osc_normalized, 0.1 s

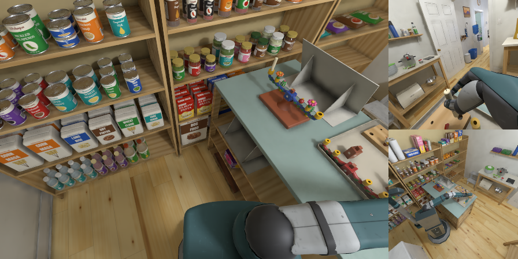R 135 -857 141, 58 -58 -57, -71 -71 0, 4, tips 15 33 124, 16 59 126, 7 44 68. Base. Head 0 54. Camera 12 172 768, 58 0 -81, 0 -100 0

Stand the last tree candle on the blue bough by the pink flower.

[0.089, 0.102, 0.047, 0.005, -0.001, 0.028, 1.00, 0.000, 0.000, 0.000, 0.000, 0.000, 0.000, 0.000, 0.000, -0.007, 0.000, 0.000, 0.000, 0.000, 0.000]
